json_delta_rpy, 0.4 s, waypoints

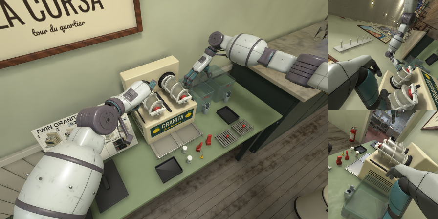R 796 -275 202, 0 0 -100, -1 100 0, 119, tips 21 -30 142, 30 145 144, 6 146 145. L 648 145 404, 56 -38 -74, -16 82 -54, 28, tips 24 -24 133, 25 -92 135, 8 -54 92. Base. Camera 189 301 869, 58 -31 -75, -50 -87 -2

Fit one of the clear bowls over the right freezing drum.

{"right": {"position": {"x": 0.3, "y": -0.3, "z": -30.6}, "thumb": {"thumb_x": 0.1, "thumb_y": 0.2, "thumb_z": 0.2}, "index": {"index_x": 0.1, "index_y": 0.6, "index_z": -0.5}, "middle": {"middle_x": 0.0, "middle_y": 0.6, "middle_z": -0.5}}, "left": {"position": {"x": 0.2, "y": 0.0, "z": -0.2}, "rotation": {"roll": -0.1, "pitch": 0.1, "yaw": 0.0}, "thumb": {"thumb_x": 0.0, "thumb_y": 0.0, "thumb_z": -0.1}, "index": {"index_x": -0.3, "index_y": -0.7, "index_z": 0.4}, "middle": {"middle_x": 0.0, "middle_y": -0.4, "middle_z": -0.4}}, "base": {"forward": 0.0, "left": -0.5, "turn_left": 0.0}}
